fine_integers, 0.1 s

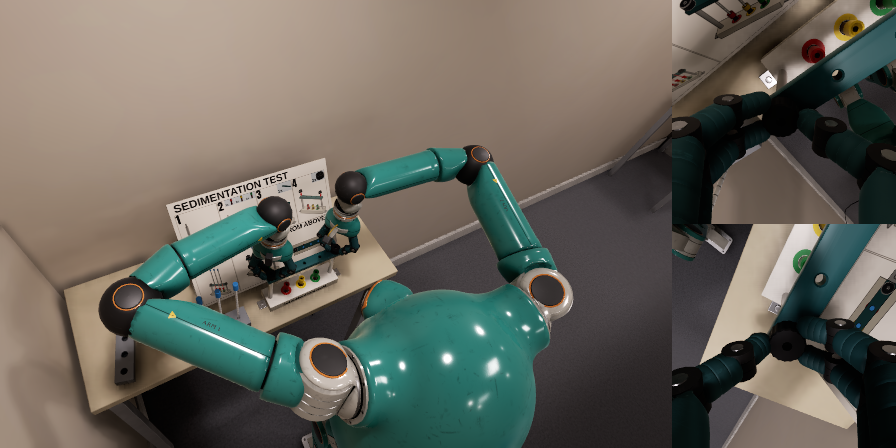R 368 38 1004, 0 -1 -100, 78 62 -1, 17, tips 0 -17 145, 12 17 146, -12 17 146. L 344 220 1004, 0 0 -100, -52 -85 0, 17, tips 0 17 145, 12 -17 146, -12 -16 147. Base. Camera -137 381 1888, 52 -33 -79, -37 -92 14
36803,3798,100363,-13613,-28313,92,1660,0,-1686,14483,1152,1674,14593,-1151,1694,14588,34378,21967,100446,-30237,8462,-38,1666,0,1707,14474,1152,-1689,14639,-1151,-1648,14650,0,0,0

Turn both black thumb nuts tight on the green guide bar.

36762,3940,100461,-20559,-23672,79,171,0,-686,14073,1152,942,14325,-1151,881,14313,34290,22011,100550,-26929,16138,-24,172,0,764,14112,1152,-805,14336,-1151,-878,14301,-16,-3,-1
